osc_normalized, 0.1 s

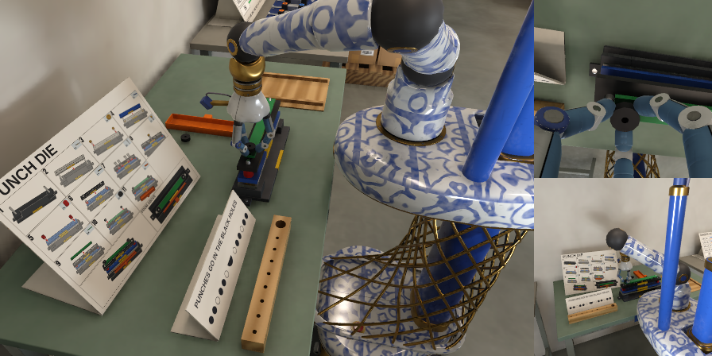R 423 120 956, 0 0 -100, -37 -93 0, 21, tips 0 -16 146, 18 10 146, -16 10 146. Base. Camera 233 854 1530, 15 -73 -66, -98 -20 0

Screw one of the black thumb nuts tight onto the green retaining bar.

[0.003, -0.002, -0.005, -0.002, 0.007, -0.329, 0.91, 0.000, -0.008, 0.001, 0.006, 0.010, 0.003, -0.005, -0.001, 0.006, 0.000, 0.000, 0.000]
